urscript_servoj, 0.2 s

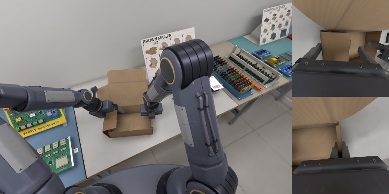R joints -35 49 -27 113 -6 19 25, 439 -108 846, 13 -1 -99, -7 -100 0, 9. L joints 9 39 14 110 -8 24 1, 465 93 890, 13 -43 -89, -14 -90 41, 110. Torso joints 538. Base. Head -10 52. Camera 47 -12 1544, 61 -11 -79, -17 -98 0
servoj([-0.6049, 0.8585, -0.4692, 1.9688, -0.0968, 0.3395, 0.4284]) # right
rq_move(234) # right
servoj([0.1580, 0.6891, 0.2439, 1.9198, -0.1444, 0.4116, 0.0165]) # left
rq_move(0) # left
set_torso([0.538])
set_base([0.000, 0.000, 0.0000])
set_head([-0.1753, 0.9065])

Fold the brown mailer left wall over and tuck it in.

servoj([-0.5990, 0.8633, -0.4584, 1.9571, -0.1048, 0.3452, 0.4130]) # right
rq_move(240) # right
servoj([0.3674, 0.7061, 0.4139, 1.9165, -0.0610, 0.4427, -0.1286]) # left
rq_move(1) # left
set_base([0.000, 0.000, -0.0001])
set_head([-0.1774, 0.9066])
